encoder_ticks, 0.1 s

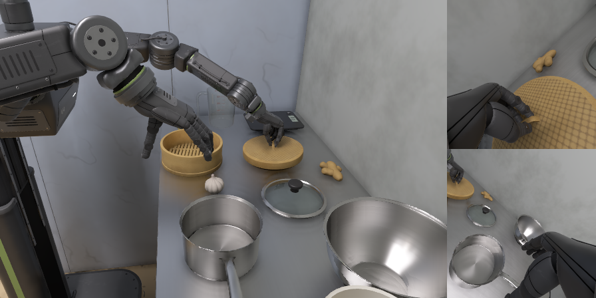R joints 47 107 -29 124 -86 65 -153, 404 -402 296, 0 0 -100, 100 0 0, 81, tips 13 -10 103, 18 89 104, 3 90 105, -11 90 102, -24 88 86. L joints 88 5 -116 48 67 -42 64, 720 39 60, 8 0 -100, -100 0 -8, 1, tips 12 -31 104, 24 -43 105, 3 -48 106, -10 -40 102, -23 -41 92. Torso joints 788. Camera 405 -885 570, 14 86 -49, 99 -15 2
2578,3266,1721,3455,1075,2792,307,81,13,-10,103,18,89,104,3,90,105,-11,90,102,-24,88,86,3050,2103,723,2593,2810,1567,2778,1,12,-31,104,24,-43,105,3,-48,106,-10,-40,102,-23,-41,92,788

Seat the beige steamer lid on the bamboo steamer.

2579,3267,1720,3457,1076,2791,307,81,13,-10,103,18,89,104,3,90,105,-11,90,102,-24,88,86,3093,2124,742,2637,2824,1531,2768,0,16,-55,94,16,-31,100,3,-40,102,-10,-41,102,-23,-42,92,788
